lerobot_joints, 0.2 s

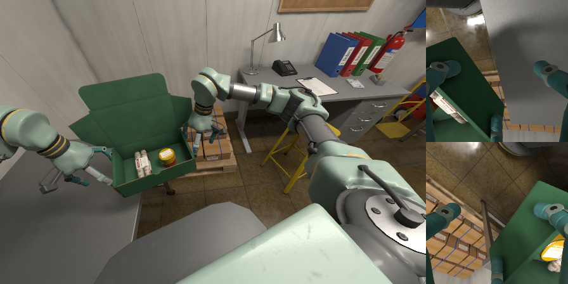R joints 76 40 -72 106 -128 110 119, 486 -147 193, 0 21 -98, 0 98 21, 103, tips 0 -59 146, 52 30 147, -52 30 147. L joints 79 46 -76 105 -123 106 115, 488 189 195, 0 -21 -98, 0 98 -21, 103, tips 0 60 147, 52 -30 147, -51 -30 147. Torso joints 415. Base. Camera 98 -33 648, 60 -28 -75, -42 -91 0
{"right_j1.pos": 76.0, "right_j2.pos": 39.6, "right_j3.pos": -72.1, "right_j4.pos": 105.7, "right_j5.pos": -128.4, "right_j6.pos": 110.2, "right_j7.pos": 118.6, "right_grip.pos": 73, "right_thumb_x.pos": 0.0, "right_thumb_y.pos": -59.4, "right_thumb_z.pos": 146.3, "right_index_x.pos": 51.9, "right_index_y.pos": 29.7, "right_index_z.pos": 146.7, "right_middle_x.pos": -51.9, "right_middle_y.pos": 30.1, "right_middle_z.pos": 146.7, "left_j1.pos": 79.1, "left_j2.pos": 45.7, "left_j3.pos": -76.2, "left_j4.pos": 105.4, "left_j5.pos": -123.1, "left_j6.pos": 105.8, "left_j7.pos": 115.4, "left_grip.pos": 73, "left_thumb_x.pos": 0.0, "left_thumb_y.pos": 59.8, "left_thumb_z.pos": 146.7, "left_index_x.pos": 51.7, "left_index_y.pos": -29.9, "left_index_z.pos": 146.6, "left_middle_x.pos": -51.5, "left_middle_y.pos": -30.1, "left_middle_z.pos": 146.6, "t1.pos": 415.3, "forward.pos": 0.0, "left.pos": 0.0, "turn_left.pos": 0.0}

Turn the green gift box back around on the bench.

{"right_j1.pos": 76.3, "right_j2.pos": 38.7, "right_j3.pos": -72.3, "right_j4.pos": 106.1, "right_j5.pos": -128.8, "right_j6.pos": 110.3, "right_j7.pos": 119.7, "right_grip.pos": 80, "right_thumb_x.pos": 0.0, "right_thumb_y.pos": -59.5, "right_thumb_z.pos": 146.3, "right_index_x.pos": 50.9, "right_index_y.pos": 46.4, "right_index_z.pos": 144.8, "right_middle_x.pos": -50.9, "right_middle_y.pos": 41.1, "right_middle_z.pos": 145.7, "left_j1.pos": 79.4, "left_j2.pos": 44.8, "left_j3.pos": -76.3, "left_j4.pos": 105.6, "left_j5.pos": -123.3, "left_j6.pos": 106.0, "left_j7.pos": 116.5, "left_grip.pos": 83, "left_thumb_x.pos": 0.0, "left_thumb_y.pos": 59.9, "left_thumb_z.pos": 146.0, "left_index_x.pos": 54.7, "left_index_y.pos": -48.9, "left_index_z.pos": 143.6, "left_middle_x.pos": -52.7, "left_middle_y.pos": -41.7, "left_middle_z.pos": 144.5, "t1.pos": 415.3, "forward.pos": 5.1, "left.pos": -6.1, "turn_left.pos": 1.5}
